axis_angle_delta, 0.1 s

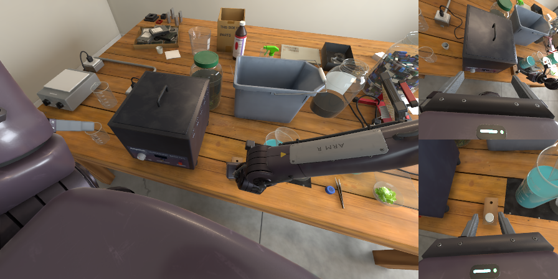R 432 63 133, 53 25 -81, 42 -91 0, 45. L 206 438 418, 67 -11 -73, 15 -95 29, 110. Base. Camera 119 34 728, 51 25 -82, 44 -90 0

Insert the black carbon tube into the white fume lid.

right position: 0.5 0.1 -1.2
left position: 0.0 0.0 0.0
base: 0.0 0.0 0.0
